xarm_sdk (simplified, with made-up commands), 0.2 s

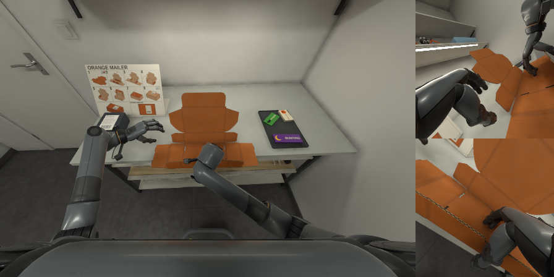R 455 3 842, -8 0 -100, 100 0 -8, 80, tips 17 -1 123, 28 96 124, 6 96 123, -16 86 121. L 563 250 912, 36 -56 -75, -41 62 -67, 56, tips 17 -10 124, 27 -82 125, 6 -83 125, -16 -81 121. Base. Head 0 52. Camera 123 -1 1444, 62 0 -79, 0 -100 0
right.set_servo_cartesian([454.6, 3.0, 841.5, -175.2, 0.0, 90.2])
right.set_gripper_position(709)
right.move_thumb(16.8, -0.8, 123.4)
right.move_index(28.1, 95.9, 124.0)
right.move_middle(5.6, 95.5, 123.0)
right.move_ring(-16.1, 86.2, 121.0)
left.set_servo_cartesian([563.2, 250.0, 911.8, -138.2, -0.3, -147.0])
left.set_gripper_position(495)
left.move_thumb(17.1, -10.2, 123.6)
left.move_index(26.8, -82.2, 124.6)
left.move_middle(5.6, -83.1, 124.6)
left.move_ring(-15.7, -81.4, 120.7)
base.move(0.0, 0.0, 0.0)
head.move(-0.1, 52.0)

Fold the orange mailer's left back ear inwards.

right.set_servo_cartesian([449.1, 3.1, 828.8, -172.1, 0.0, 90.8])
right.set_gripper_position(573)
right.move_thumb(16.9, -0.8, 123.5)
right.move_index(27.8, 92.1, 124.5)
right.move_middle(5.6, 90.3, 124.9)
right.move_ring(-16.3, 85.9, 121.0)
left.set_servo_cartesian([571.9, 246.4, 910.3, -140.6, -1.1, -146.4])
left.set_gripper_position(427)
left.move_thumb(17.1, -14.2, 123.6)
left.move_index(26.8, -77.2, 124.7)
left.move_middle(5.6, -78.1, 124.6)
left.move_ring(-15.7, -76.4, 120.7)
